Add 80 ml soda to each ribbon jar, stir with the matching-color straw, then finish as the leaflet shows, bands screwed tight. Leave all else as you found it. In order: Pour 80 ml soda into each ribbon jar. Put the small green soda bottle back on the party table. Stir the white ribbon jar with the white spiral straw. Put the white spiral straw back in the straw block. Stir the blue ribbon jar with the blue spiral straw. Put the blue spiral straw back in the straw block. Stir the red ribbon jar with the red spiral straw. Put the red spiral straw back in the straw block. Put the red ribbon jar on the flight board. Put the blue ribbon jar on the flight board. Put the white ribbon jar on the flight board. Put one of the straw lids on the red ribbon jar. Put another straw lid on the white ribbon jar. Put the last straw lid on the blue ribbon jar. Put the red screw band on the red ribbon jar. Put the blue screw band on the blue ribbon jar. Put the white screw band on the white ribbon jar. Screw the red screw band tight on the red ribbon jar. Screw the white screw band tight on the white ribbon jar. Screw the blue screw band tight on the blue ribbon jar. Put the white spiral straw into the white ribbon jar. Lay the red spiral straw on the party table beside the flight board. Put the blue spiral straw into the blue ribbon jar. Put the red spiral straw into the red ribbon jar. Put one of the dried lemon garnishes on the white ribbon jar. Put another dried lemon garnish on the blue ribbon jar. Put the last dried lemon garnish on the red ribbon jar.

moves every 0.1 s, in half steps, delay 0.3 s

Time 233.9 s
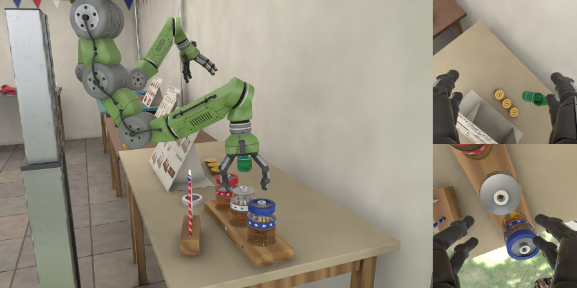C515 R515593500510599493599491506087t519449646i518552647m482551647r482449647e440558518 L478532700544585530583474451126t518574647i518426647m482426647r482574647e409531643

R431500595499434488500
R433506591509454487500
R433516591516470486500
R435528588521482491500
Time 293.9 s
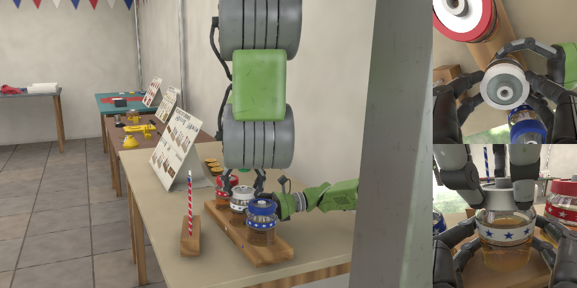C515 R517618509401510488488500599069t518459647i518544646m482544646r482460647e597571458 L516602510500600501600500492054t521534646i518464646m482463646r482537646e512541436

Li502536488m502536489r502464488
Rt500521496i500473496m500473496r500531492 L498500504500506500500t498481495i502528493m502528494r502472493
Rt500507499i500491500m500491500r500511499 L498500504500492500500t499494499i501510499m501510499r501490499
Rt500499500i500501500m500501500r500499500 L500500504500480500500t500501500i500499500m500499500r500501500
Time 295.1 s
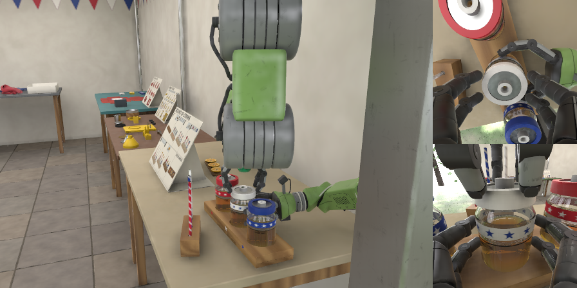C515 R518618509401510487486500599080t518453647i518549646m482548646r482454647e597571458 L516599510500600501600500502065t521540646i518459647m482458646r482542646e512540436

R551496511
R540498510
R528498508
R515500506 L498500504
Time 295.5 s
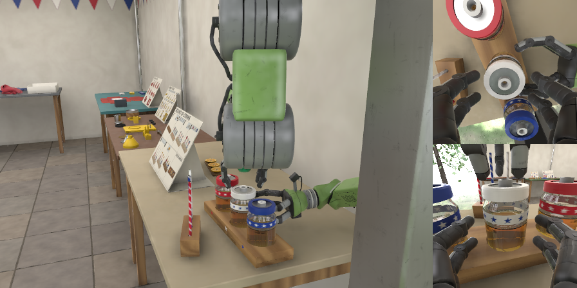C515 R528617511402510484484500599086t518449647i518551647m482551647r482449646e599571459 L516596510500600501600500502072t519544646i518456647m482455646r482544646e512539436

R504500505
hold
R498502504
hold
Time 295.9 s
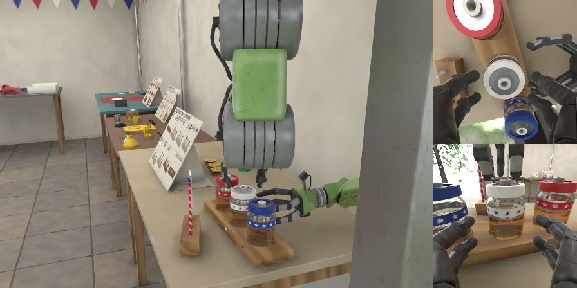C515 R533617512402510484484500599086t518449647i518551647m482551647r482448646e601571459 L516596509500600500600500502072t519544646i518456647m482455646r482544646e512539436

R501498503499500497500t500499500i500501500m500501500 L498500504500496500500t500502500i500497500m500498500r500503500
R512482499500496491500 L498496504500478500500t500504500i500496500m500497500r500504500
R524464493502490483500 L498492504500458500500
R537446486504484475500 L500488504500436500500
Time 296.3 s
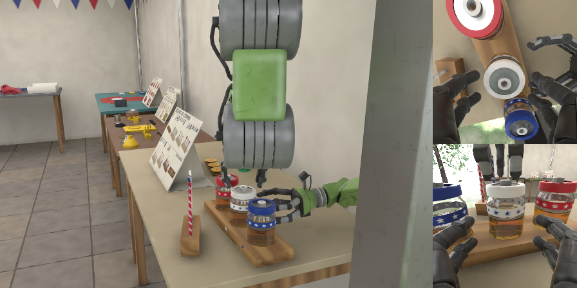C515 R534616512402510484484500599086t518449647i518551647m482551647r482448646e601571459 L516596509500600500600500502072t519544646i518456647m482455646r482544646e512539436

R544438478506482472500 L500486504500422500500
R535454469508482481500 L498486504500414500500m500499500
R518478458507484499500 L498486504501412498500
R497508442510488519500 L499486502499414497500
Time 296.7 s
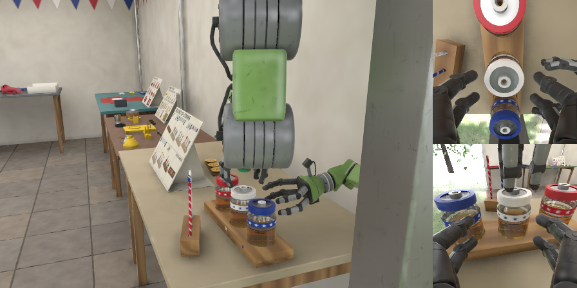C515 R540608509406525477476500597088t518448647i518552647m482552647r482448646e603572453 L516594510500600501592500539079t519548646i518453647m482453646r482548646e512539436

R482534432512492533500 L501486498498414499500
R479548432504498534500 L501488494500414500500
R485552442495504527500 L504492488500414500500
R497546462484508509500 L507492483498414499500
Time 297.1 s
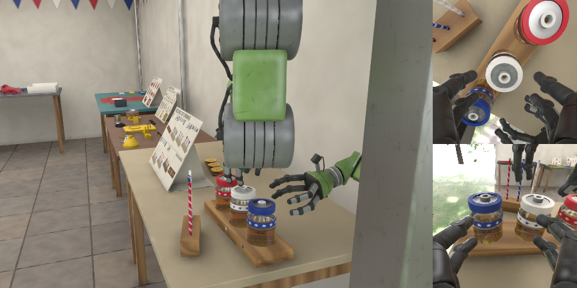C515 R543606497408524470468492594088t518448647i518552647m482552647r482448646e604574445 L516590509500600501549499587080t519548646i518453647m482452646r482548646e512541436

R508532486474510493500 L509494480498414499500
R507518499481508490500 L510496476498414499500
L512496470498414499500
L512498465498414499500e503510447
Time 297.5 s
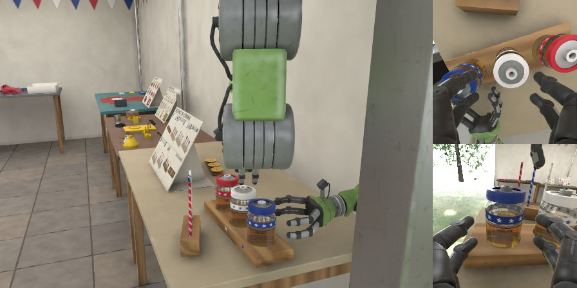C515 R542615487404509473472494596088t518448647i518552647m482552647r482448646e604575438 L517588505500600501486499599080t519548646i518453647m482452646r482548646e513544434

Re501498480 L514500462498414499500e503500440
L516500461498414499500e503500440
Re501504478 L516502461498414499500e503500440
L513502466498414499500e501502444
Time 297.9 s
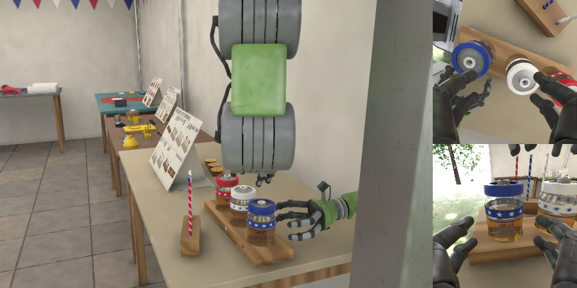C515 R542616487404510475475500597088t518448647i518552647m482552647r482448646e604575437 L520587498500600501429499570080t519548646i518453647m482452646r482548646e513547428

L512502470498412499500e499504447
L509504475498412499500e499502452
L507506479498414499500e499504456
L507506483498414499500e499504459
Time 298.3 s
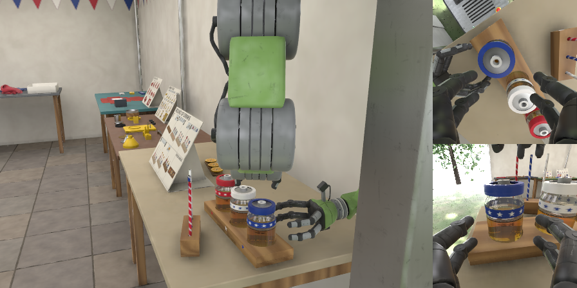C515 R542617486404511475475500597088t518448647i518552647m482552647r482448646e604575437 L524588489500600501401500512080t519548646i518453647m482452646r482548646e514547420

L505506487498414499500e498506465
L504506493500414500500e499506468
L502508496500414500500e497506471
L500506500498414499500e498504474
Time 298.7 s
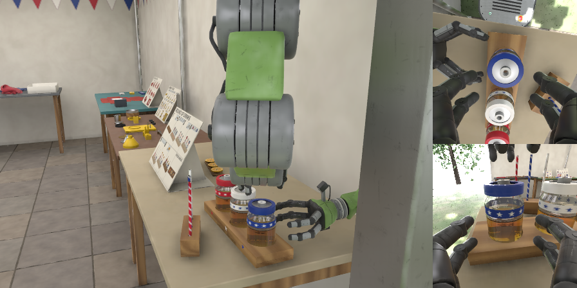C515 R542616487404511475475500597088t518448647i518552647m482552647r482448646e604575437 L526589484500600500414500449080t519548646i518453647m482452646r482548646e514548415

L499508502499414497500
L498508504500414500500e498512478
L498508504500416500500e498508478
L501508503500426500500
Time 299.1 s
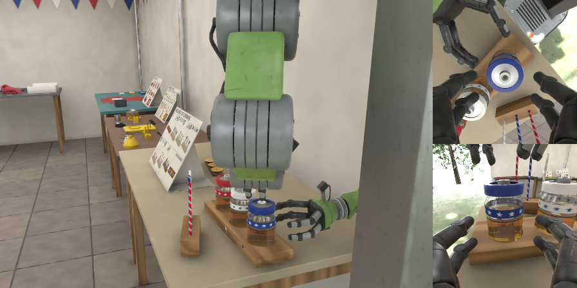C515 R542616487404511475475500597088t518448647i518552647m482552647r482448646e604575437 L526590482500600500463500407080t519548646i518453647m482452646r482548646e514549413

L498506504500440500500
L498502504500460500500
L498502504500476500500
hold
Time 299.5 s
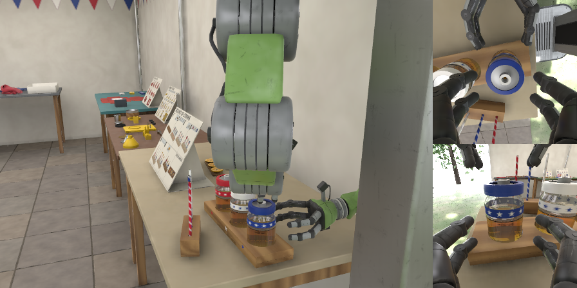C515 R542617487404511475475500597088t518448647i518552647m482552647r482448646e604575437 L526592482500600500521500402080t519548646i518453647m482452646r482548646e514552413

L501500503500498500500
hold
hold
R488502498 L498510504
